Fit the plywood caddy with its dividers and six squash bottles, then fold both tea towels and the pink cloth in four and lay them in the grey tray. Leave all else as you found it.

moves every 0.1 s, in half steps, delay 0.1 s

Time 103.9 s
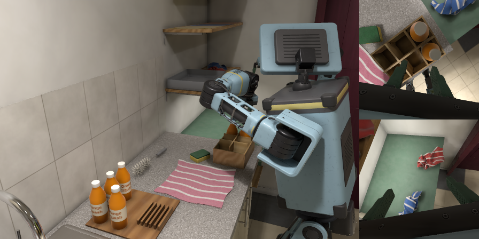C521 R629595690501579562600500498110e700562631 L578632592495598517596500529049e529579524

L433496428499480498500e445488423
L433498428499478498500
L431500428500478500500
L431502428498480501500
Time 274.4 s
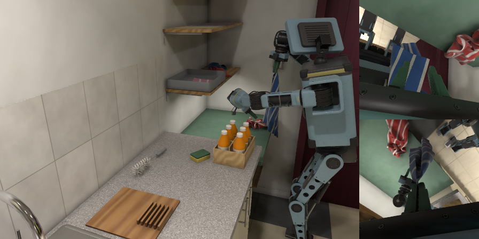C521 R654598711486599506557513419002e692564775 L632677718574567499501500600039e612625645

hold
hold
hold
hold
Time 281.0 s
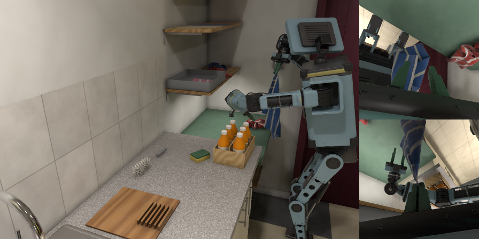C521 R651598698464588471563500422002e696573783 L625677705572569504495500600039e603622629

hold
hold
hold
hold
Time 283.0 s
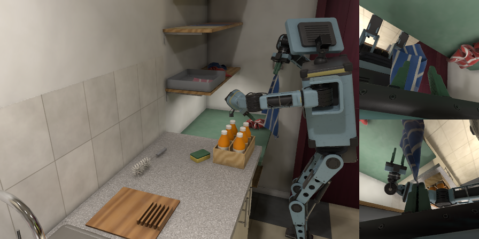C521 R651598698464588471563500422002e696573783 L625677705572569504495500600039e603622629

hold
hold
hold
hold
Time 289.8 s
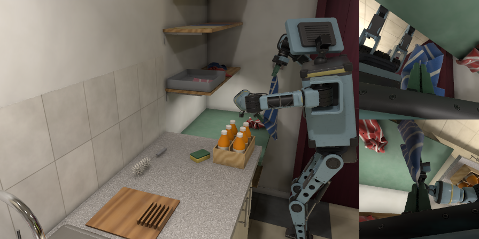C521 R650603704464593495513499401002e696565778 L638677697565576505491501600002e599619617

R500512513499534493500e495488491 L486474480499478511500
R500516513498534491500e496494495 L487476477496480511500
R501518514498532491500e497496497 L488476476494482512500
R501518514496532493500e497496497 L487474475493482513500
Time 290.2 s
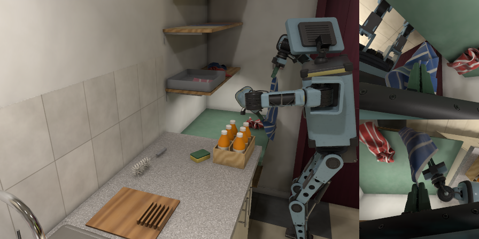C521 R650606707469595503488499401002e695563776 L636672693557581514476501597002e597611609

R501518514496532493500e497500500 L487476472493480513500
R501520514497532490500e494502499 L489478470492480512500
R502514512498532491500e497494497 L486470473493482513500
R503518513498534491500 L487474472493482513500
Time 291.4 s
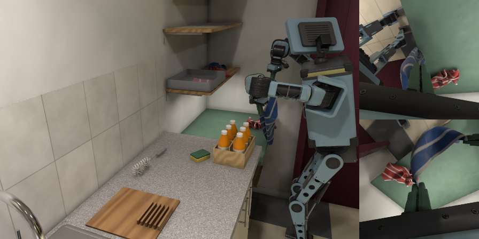C521 R651618715491599510424500435002e694564776 L627656674523596517438501578002e598588590

R504518507497534500500e503502503 L490476469487484513500
R504518507497534500500e504502505 L492478471486484511500
R504518507496534498500e503502503 L493478472485484510500
R502518506497534500500 L493478469485484510500
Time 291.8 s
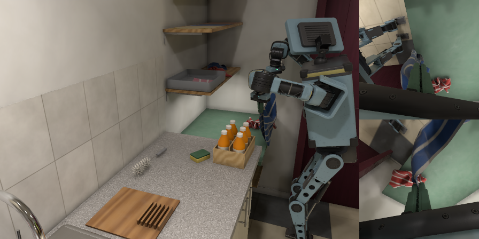C521 R652622717494599509410499456002e695564777 L625651668512599511428501570002e600581588

R502518506499534498500 L495480468486484511500e513464497
R502518506499532498500 L493480469486484511500
R502518506496532498500 L493478469486484511500
R504520507496534498500 L495478468485484510500
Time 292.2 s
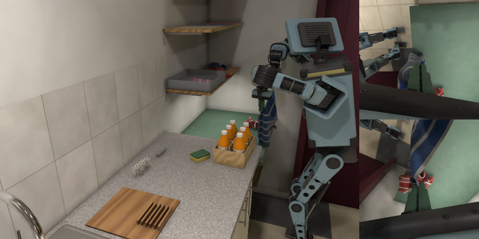C521 R653626718498600509402500479002e695565778 L623646661503600501420502561002e603574587

R504520507497534500500 L493478469485484510500
R502520506500534500500 L492478468484486513500
R501518504500534500500e500496497 L492480468484486513500
R503518503500534500500e500496497 L493482467483486511500
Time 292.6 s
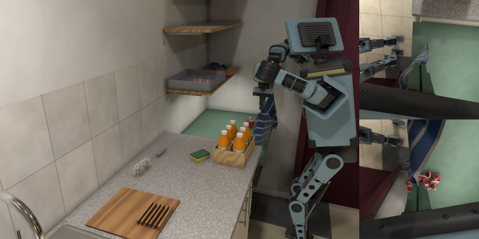C521 R653630719500600507400500505002e695566778 L622641654494599490414500551002e605568586

R503520503500534500500e501498502 L492484465482488510500
R503522503500532500500e498502501 L491486466479490509500
R500516503500528500500e498502501 L490488469481492508500
R500512503498524501500 L493486475485494507500
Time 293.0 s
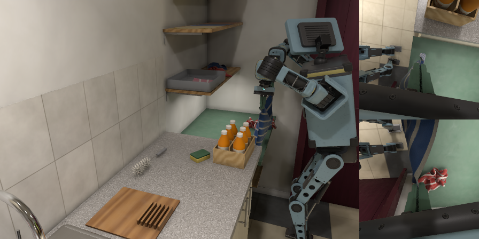C521 R654634720502600507404500529002e695566778 L620638647488596476410500544002e607565587

R501512502500518500500 L495494481488496504500
R500508500500512500500 L496496488493496504500
R500504500500506500500 L498498494
hold
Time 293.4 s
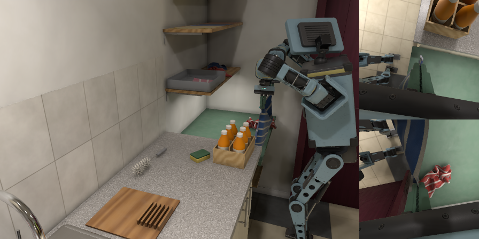C521 R653637720503600506409500541002e695566778 L619637643486594469409500541002e608563588

hold
hold
hold
hold
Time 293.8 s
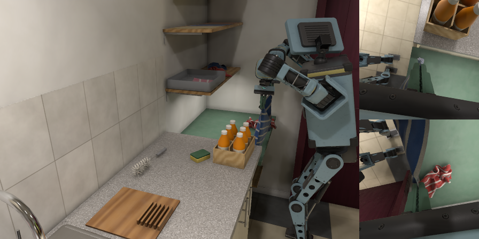C521 R654637720503600506409500541002e695566778 L619637643486594469409500541002e608563588

hold
hold
hold
hold
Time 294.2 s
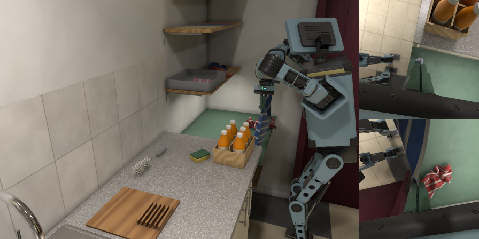C521 R654637720503600506409500541002e695566778 L619637643486594469409500541002e608563588

hold
hold
hold
hold
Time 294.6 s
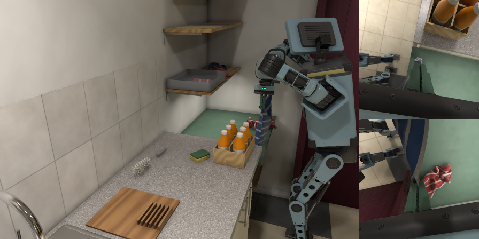C521 R654637720503600506409500541002e695566778 L619637643486594469409500541002e608564588

hold
hold
R500500500500502500500
hold
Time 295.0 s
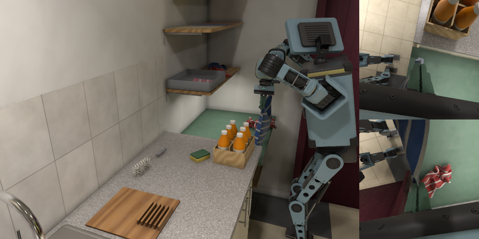C521 R654637720503600506409500541002e695566778 L619637643486594469409500541002e608564588

hold
R492508506 L490508503
R483518514 L478518505
R472530523 L466530509
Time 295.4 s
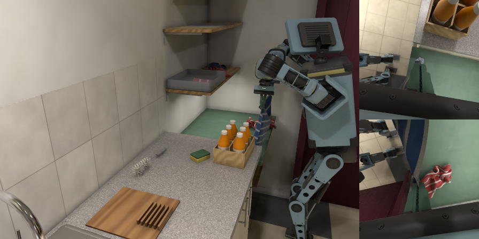C521 R653638721503600506409500541002e694568779 L617638643486594469409500541002e607565588

R463536528 L457538514e489518514
R456540528501500504500e486520501 L450542518501500504500
R450542528502498506500e483516498 L445540521504502507500
R446542526504498507500 L444540523504504507500
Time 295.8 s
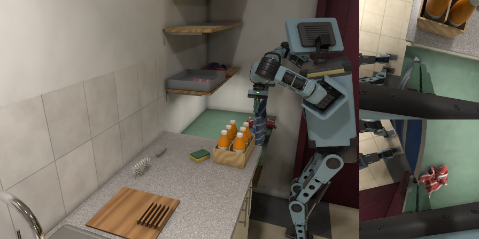C521 R644646727501600507409498541002e691572779 L608646647485594469409499541002e604569592

R443542525504500507500 L444542523504504507500
R443540525504500507500 L445542524504502507500
R445542524504500507500 L445542524504502507500
R446546523505500509500 L445544524503504510500
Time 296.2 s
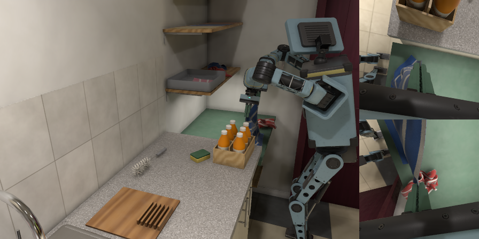C521 R632655733497600509409493541002e686578778 L596655652480594472410494543002e601575596

R446546523503500510500 L446544523503504510500
R448546522503498510500e478522492 L448546522505504509500
R448548522504498512500 L448546522505504509500
R448548522504500512500 L448548522506504511500e493526523
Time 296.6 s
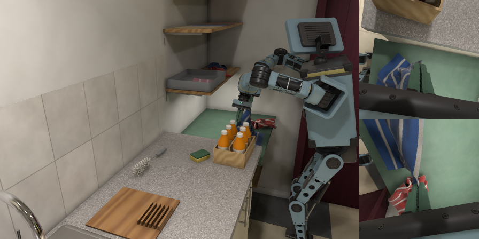C521 R621665738490599512409486540002e680584777 L584665657473593475412487545002e599582601

R448546522503500510500 L448546522506504511500
R448546522503500510500 L448546522503504510500
R451550522505500509500 L448550522503502510500
R451550522505500509500 L448550522505504509500
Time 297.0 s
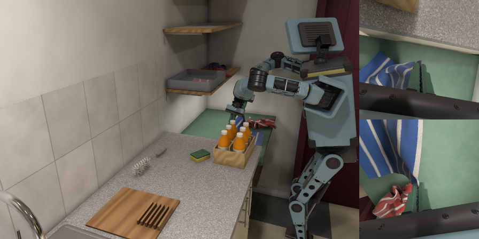C521 R610675743483597515411478539002e675591774 L573675662466592478414480547002e598589607

R450550520503498510500 L450548520505504509500
R452552521503498510500e478534482 L452550521505504509500
R454552519505500509500e476534481 L454550522505504509500e498548523
R454550519505500509500e478538479 L452550521505504509500e498558517
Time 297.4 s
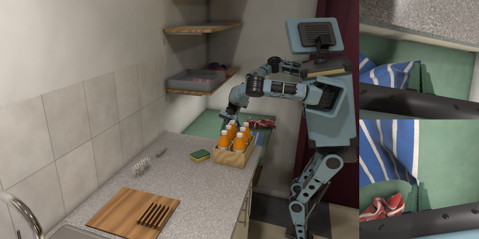C521 R599686748477596518412471538002e670599770 L563686667460590482417473548002e597598612

R452552521504500507500e478542479 L453552518504502507500e499558521
R448546522502500509500e478542476 L450546520504502507500
R452548521504500507500e479546474 L451546522504504507500
R457540520502500506500e482540471 L454538519
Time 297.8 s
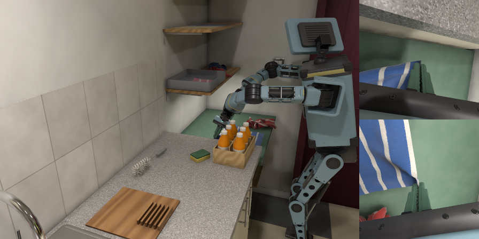C521 R589697752472594520413466537002e665609765 L552697672456588485419468549002e598609618

R463532515501500504500 L461532516501502504500
R470524511 L472524513
R482518507501498502500 L482518510
R491508505 L491506505503500503500
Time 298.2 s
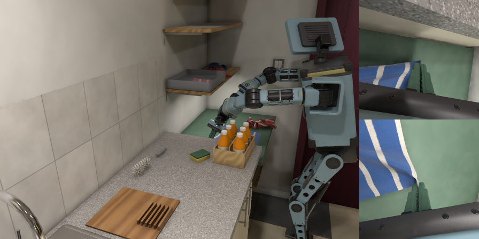C521 R581704756469593521414464536002e663615760 L545704675454588486420466550002e600616624

R498502501500500503500
R500500500
hold
hold
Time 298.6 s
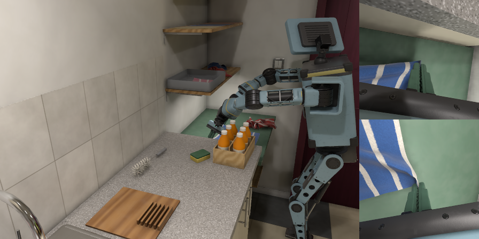C521 R581704756468592521415462536002e663615760 L544704676453587487421464549002e600616623

hold
hold
R509490495499500496500 L507492496499500496500
R521480491498500491500 L519482492501498492500
R530468486497500490500 L531468488501496489500
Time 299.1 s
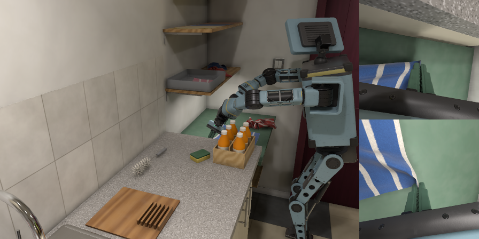C521 R582703755470593520414464536002e663613761 L545703675455588486420466549002e599614621

R540462483494502487500 L542464482502494483500
R550458480492502484500 L549460478499494480500
R556462477492502481500e515462521 L558462476498494478500
R561468474492502481500e514466520 L562468475495494478500
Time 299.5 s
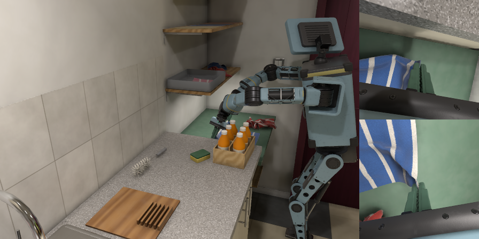C521 R591695751480597516411475538002e666606766 L555695671466593485415476546002e597607613

R564472471491502479500e516472520 L565472473494494479500
R567478471491502479500e518478519 L567478471492494481500
R567480471493500482500e518480519 L568482470492494484500
R568492470494500487500e518486519 L570492472494496487500
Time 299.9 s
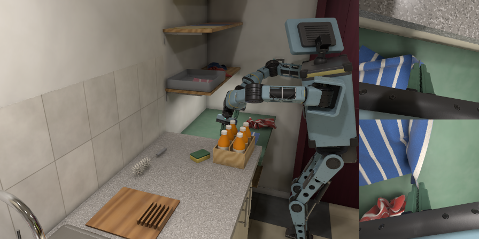C521 R605689745494599510409490540002e670600771 L568689665479596480410490543002e596601607

R567500471494502489500e518490519 L568502470496496488500
R559502475496502493500 L559502475495498491500
R549504478498500494500 L549504478496498493500
R537504485498500494500 L537504485
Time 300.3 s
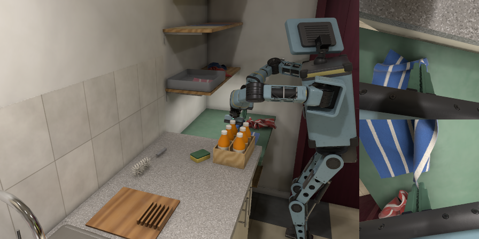C521 R618689739500600507409497541002e674599774 L582689659486596476409498542002e596600602

R524502491 L522502489497498497500
R512500496 L512502496
R502500499499500498500
R500500500 L502500499
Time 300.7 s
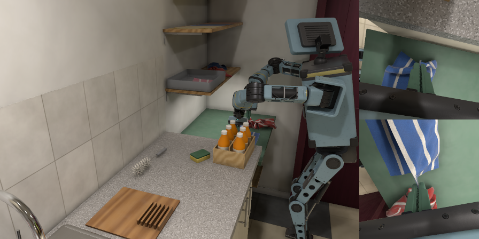C521 R623689737502600507409499541002e675599775 L586689657488596475409500541002e596600602

hold
hold
hold
hold
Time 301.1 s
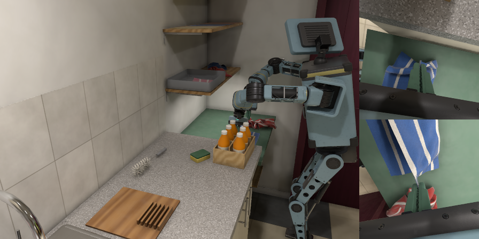C521 R623689737503600506409500541002e675599775 L586689656488596475409500541002e596600601

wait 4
R506486498502500499500 L507486496497500500500
R515468496 L515468493496500501500
R525448493503500500500e515462506 L521448488493500504500
R532436492504500499500e518454506 L527436483490500503500
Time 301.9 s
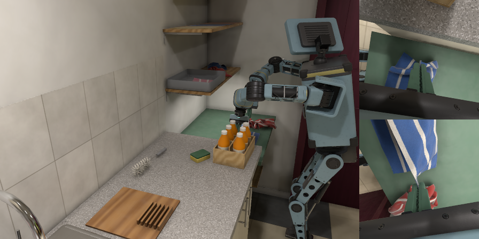C521 R626683736503600507409500541002e677595776 L589683655487595472409500541002e596596601

R535426489505500496500e521450506 L533426481488500504500
R538426487505500496500e522454508 L536426478485498504500
R540420488e526450507 L536420478485498504500e512444498
R543422486503500497500 L539422478487500503500
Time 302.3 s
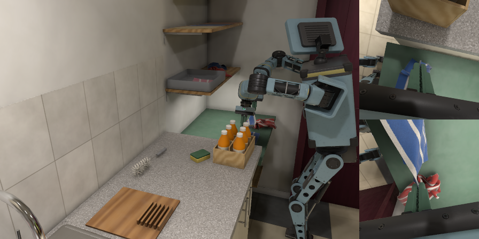C521 R634667733504599511409500541002e682584778 L596667650483591463409500541002e598586599

R544422485503500497500 L542422479488500504500
R546426483505500496500 L545426476490500503500
R546426483505500496500 L545426476491500502500
R546426483503500497500e529450494 L544428477491498502500
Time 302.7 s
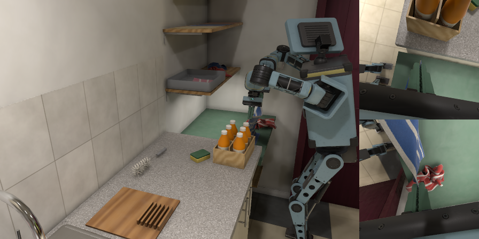C521 R643650730506599513409500541002e688575778 L605650645480588457409500542002e601575597

R541436484503500497500e526456494 L539436481491498502500
R535446487503500497500 L534444485493500504500
R526460491 L524460488494500502500e518462500
R516476495 L516476492e514470499
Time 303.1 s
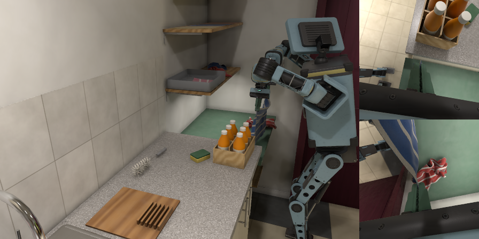C521 R651638727507599515409500541002e693567777 L612638641478585452409499541002e605567596

R507486496502500499500 L507486496e511480501
Le504494502
hold
L500502500
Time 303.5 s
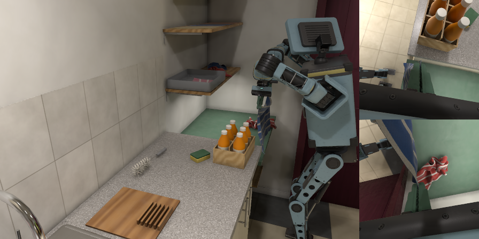C521 R652637726507598516409500541002e693566777 L613637641478585452409500541002e606565596

hold
hold
hold
hold
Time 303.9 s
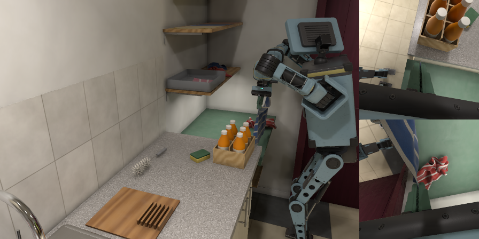C521 R652636726507598516409500541002e693566777 L613637641478585452409500541002e606565596

hold
hold
hold
hold
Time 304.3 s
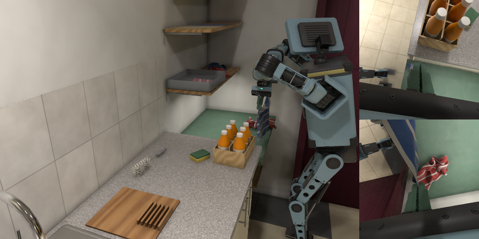C521 R652636726507598516409500541002e693566777 L613637641478585452409500541002e606565596

hold
hold
hold
hold
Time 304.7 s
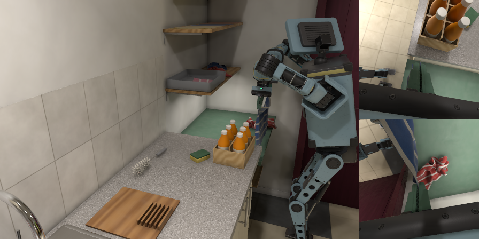C521 R652637726507598516409500541002e693566777 L613637641478585452409500541002e606565596

hold
hold
hold
hold
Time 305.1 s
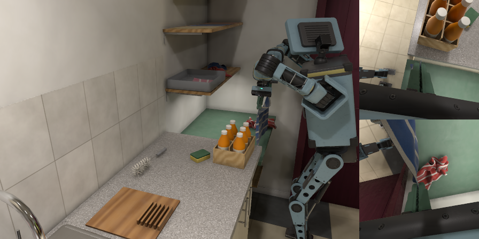C521 R652637726507598516409500541002e693566777 L613637641478585452409500541002e606565596

hold
hold
hold
hold
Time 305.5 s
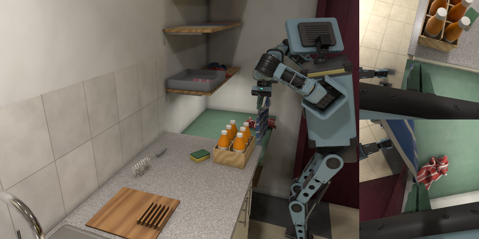C521 R652637726507598516409500541002e693566777 L613637641478585452409500541002e606565596

hold
hold
hold
hold
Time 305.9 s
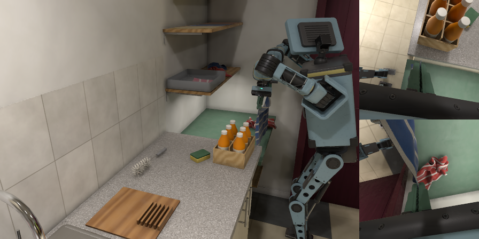C521 R652637726507598516409500541002e693566777 L613637641478585452409500541002e606565596

hold
hold
hold
hold
